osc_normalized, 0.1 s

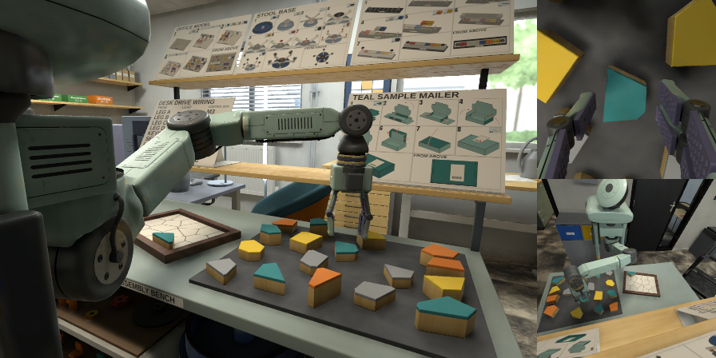R 694 -249 73, 0 1 -100, 42 -91 -1, 60. Base. Camera 11 -396 310, 87 45 -18, 46 -89 1

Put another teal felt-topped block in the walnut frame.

[-0.001, 0.002, -0.006, 0.007, -0.001, 0.005, 0.00, 0.000, 0.000, 0.000]
